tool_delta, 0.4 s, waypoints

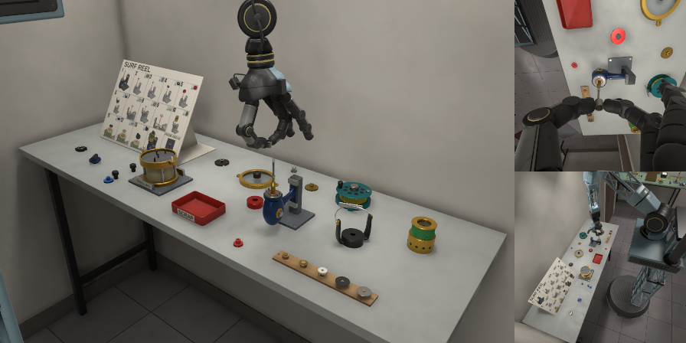R 25 395 953, 9 99 -11, 73 1 69, 10, tips 0 -19 157, 30 106 170, 0 14 160, -30 106 171. Base. Camera 619, 0 44 90, 100 0 0

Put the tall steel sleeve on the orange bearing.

R483498501499499489490t500503499m500496498r500500500 B500500500
